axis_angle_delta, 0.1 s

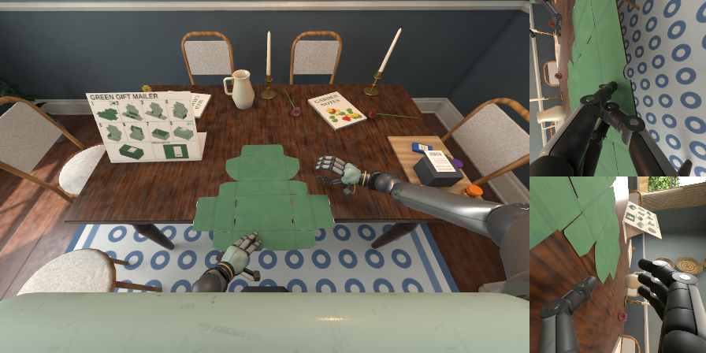R 610 -227 845, 39 89 -23, 10 20 97, 60, tips 0 -40 145, 23 38 146, 0 37 146, -23 38 146. L 336 46 775, 68 -44 -59, -56 22 -80, 0, tips 0 -25 136, 23 -9 155, 0 -34 157, -23 -9 156. Base. Head 0 55. Camera 126 -1 1498, 57 0 -82, 0 -100 0

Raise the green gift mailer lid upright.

right position: 0.5 0.8 -0.5; rotation: 0.75 -0.61 -0.25 1.3; gripper: 6.0; thumb: 0.0 0.0 0.0; index: 0.0 0.0 0.0; middle: 0.0 0.0 0.0; ring: 0.0 0.0 0.0
left position: 0.0 -0.1 -0.7; rotation: 0.05 0.98 -0.21 0.1; thumb: 0.0 -0.7 -0.6; index: 0.0 0.0 0.0; middle: 0.0 1.8 -0.3; ring: 0.0 0.0 0.0
base: 0.0 0.0 0.0
head: 0.1 0.0
